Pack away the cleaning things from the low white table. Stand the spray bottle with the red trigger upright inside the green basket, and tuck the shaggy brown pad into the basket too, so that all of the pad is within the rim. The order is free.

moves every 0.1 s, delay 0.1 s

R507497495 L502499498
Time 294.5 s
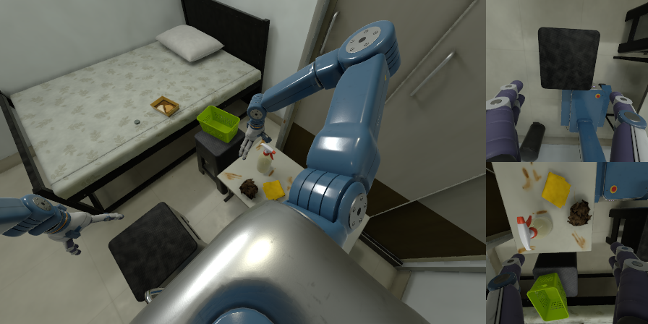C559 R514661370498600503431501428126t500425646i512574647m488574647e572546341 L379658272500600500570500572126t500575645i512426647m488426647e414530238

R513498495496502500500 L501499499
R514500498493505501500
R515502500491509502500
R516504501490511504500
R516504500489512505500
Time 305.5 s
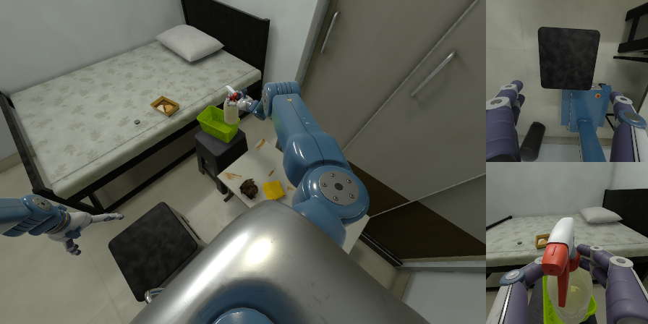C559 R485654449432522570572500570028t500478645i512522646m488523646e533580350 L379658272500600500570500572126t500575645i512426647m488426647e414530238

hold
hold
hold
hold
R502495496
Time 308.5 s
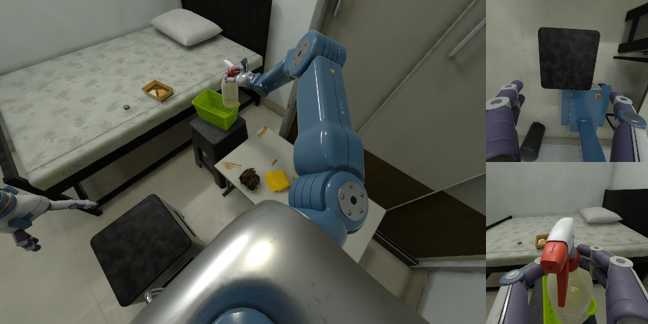C559 R484618449432522570572500570028t500478645i512522646m488523646e549551349 L378622273500600500570500572126t500575645i512426647m488426647e426510227

Re491518500 Le496527503
R504496497e490518500 Le496527504
Re489518500 Le495527504
Re488518500 Le495527505
Re487518501 Le495527505
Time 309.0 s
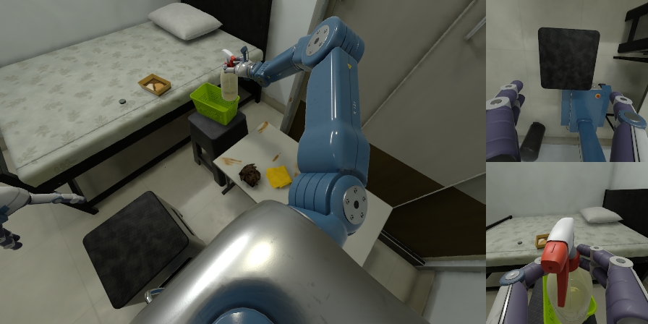C559 R484607450432522570572500570028t500478645i512522646m488523646e555545346 L378611273500600500570500572126t500575645i512426647m488426647e430506223

Re487517501 Le494527505
Re486517501 Le494528506
Re486517501 Le494528506
Re485517501 Le493528506
Re485517501 Le493528507
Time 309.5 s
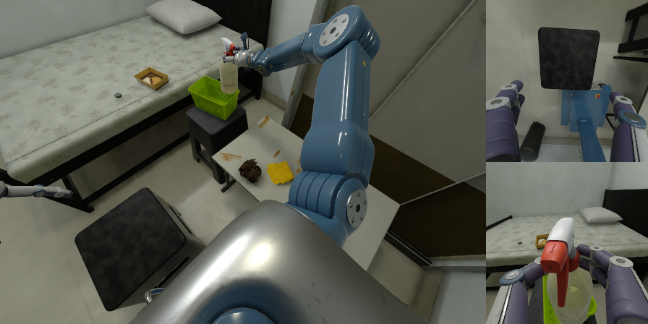C559 R484596450432523570572500570028t500478645i512522646m488523646e559541344 L378600273500600500570500572126t500575645i512426647m488426647e433502220

R503497497e484516501 Le493528507
Re484516501 Le492529507
Re484516501 Le492529508
Re483516502 Le492529508
Re483516502 Le492529508
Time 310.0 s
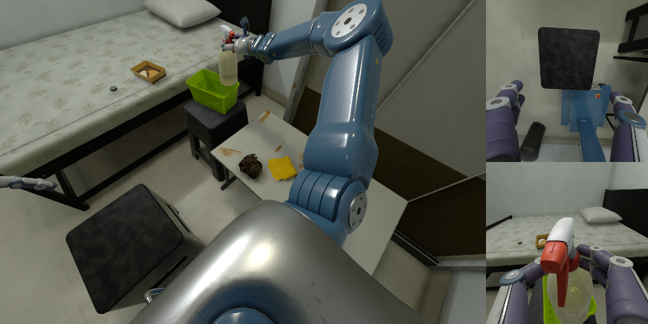C559 R484584450432523570572500570028t500478645i512522646m488523646e562537342 L378589273500600500570500572126t500575645i512426647m488426647e435500218

R503498497e482516502 Le491529509
Re482516502 L501500498e491529509
Re481515502 Le490529510
Re481515502 Le490529510
Re480514503 Le490527510
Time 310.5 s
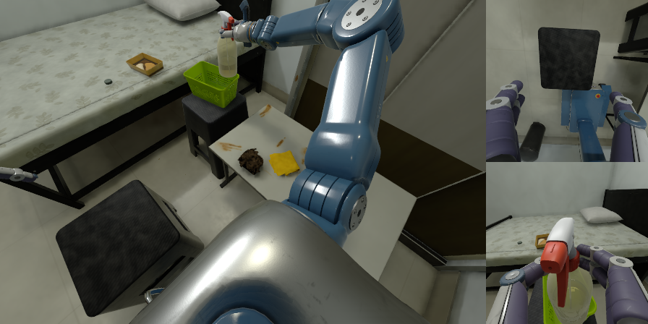C559 R484573450432522570572500570028t500478645i512522646m488523646e563533339 L378578274500600500570500572126t500575645i512426647m488426647e437499216

Re479512503 Le489525511
Re479510504 Le488523512
R503498498e479510504 Le488522512
R503498498e479509505 Le488521512
Re479509505 Le488520512
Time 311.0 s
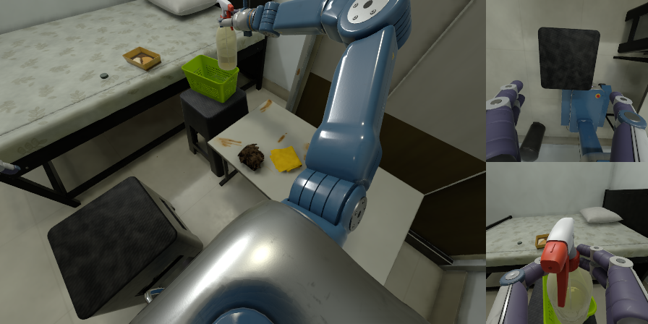C559 R484566450432522570572500570028t500478645i512522646m488523646e563531338 L378570274500600500570500572126t500575645i512426647m488426647e438498215

Re479508505 Le488519512
Re479507505 Le487517513
hold
Re480505506 Le487515513
hold
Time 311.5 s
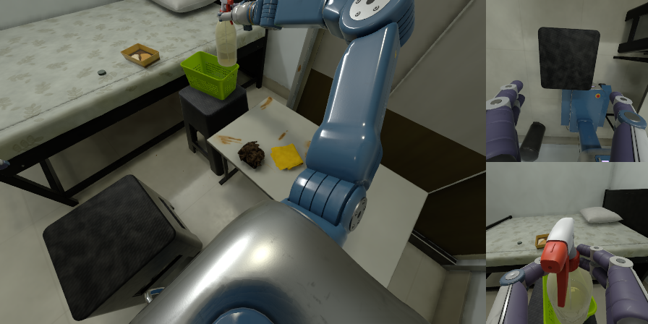C559 R484562450432522570572500570028t500478645i512522646m488523646e563529337 L378566274500600500570500572126t500575645i512426647m488426647e438498215

L502500498
hold
hold
hold
R494501503500503500500
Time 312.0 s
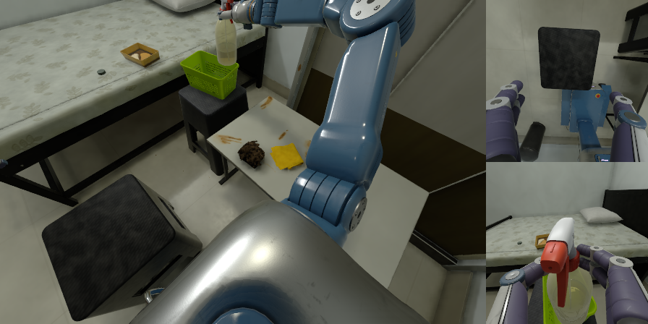C559 R484562450432522570572500570028t500478645i512522646m488523646e563529337 L378566274500600500570500572126t500575645i512426647m488426647e438498215

R484504507500505500500
R474509511500507500500
R469512512500508500500
R467519513500507500500
R465525513500506501500
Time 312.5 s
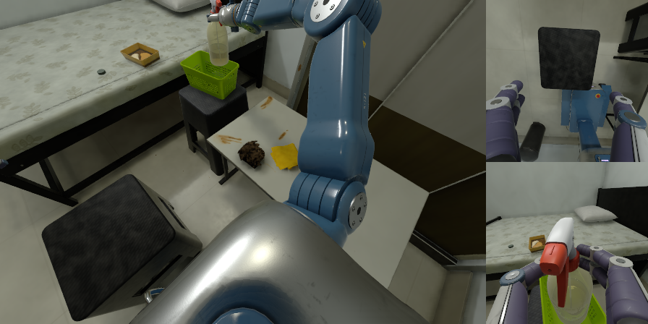C559 R470568458440523577579500562027t500478645i512522646m488523646e542529341 L378566274500600500570500572126t500575645i512426647m488426647e438498215

R464532512500505501500
R465536510500504501500
R472539506500504500500
R480541502
R488538498500502501500
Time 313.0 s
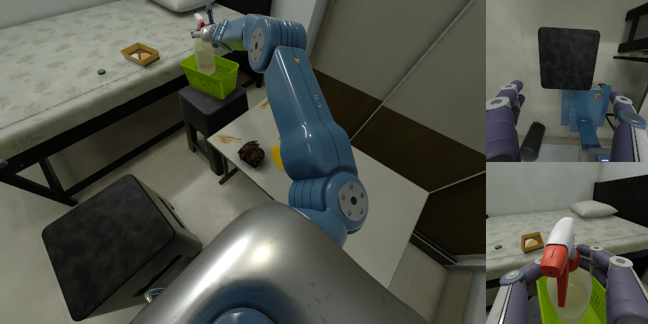C559 R453587465445524580583500556027t500478645i512522646m488523646e519547345 L378566274500600500570500572126t500575645i512426647m488426647e439498215

R494534495500502501500
R498528492
R501523491 L501499498
R503517490500500500500
R504511490
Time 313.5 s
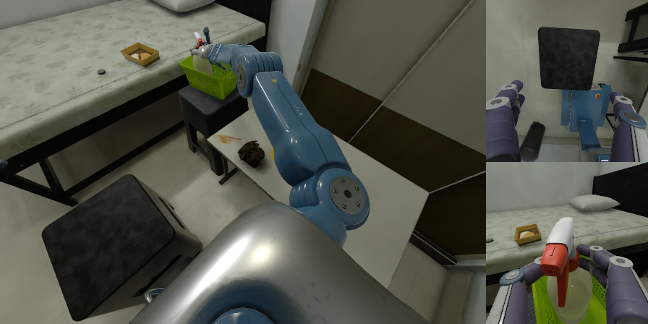C559 R450602467446524581583501555027t500478645i512522646m488523646e513561347 L378566274500600500570500572126t500575645i512426647m488426647e438498215

R504504489
R504500489
hold
hold
Rt500514495i500488496m500487496
